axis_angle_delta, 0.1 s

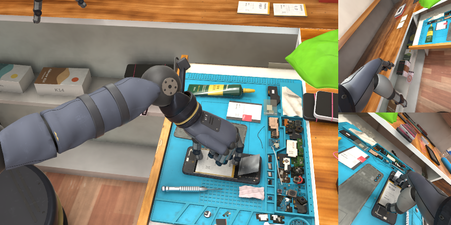R 539 -544 688, 1 0 -100, 67 -74 0, 40, tips 15 9 124, 15 82 126, 6 46 63, -10 43 56, -22 41 51. L 435 -72 866, 0 0 -100, -100 0 0, 96, tips 15 12 123, 21 -106 124, 4 -106 125, -13 -107 122, -28 -104 102. Camera 177 -951 1338, 38 62 -69, 82 -57 -6

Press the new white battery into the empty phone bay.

right position: 0.0 0.0 -0.5; rotation: 0.42 0.91 0.04 0.2; gripper: 2.5; thumb: 0.0 1.1 -0.1; index: 0.0 -0.9 -0.1; middle: 0.0 -0.1 0.2; ring: 0.0 -0.1 0.2; little: 0.0 0.0 0.1
left position: 0.0 0.0 0.0
